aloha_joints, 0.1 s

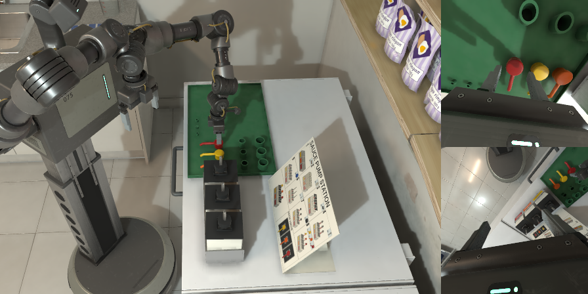R joints 136 -4 -87 112 -68 41 -145, 312 48 543, 0 0 -100, 0 100 0, 110. L joints 70 73 -123 112 -41 -23 -22, 290 481 68, 1 1 -100, 61 -79 0, 54. Torso joints 937. Base. Camera 1050 -587 1434, -39 55 -74, 82 58 0
[1.225, 1.276, -2.155, 1.954, -0.715, -0.410, -0.383, 0.49, 2.375, -0.067, -1.523, 1.954, -1.184, 0.721, -2.525, 1.00, 0.937, 0.000, 0.000, 0.000]

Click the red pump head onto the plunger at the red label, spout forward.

[1.169, 1.238, -2.159, 1.896, -0.650, -0.405, -0.407, 0.49, 2.375, -0.067, -1.524, 1.953, -1.185, 0.722, -2.526, 1.00, 0.937, 0.000, 0.000, 0.000]
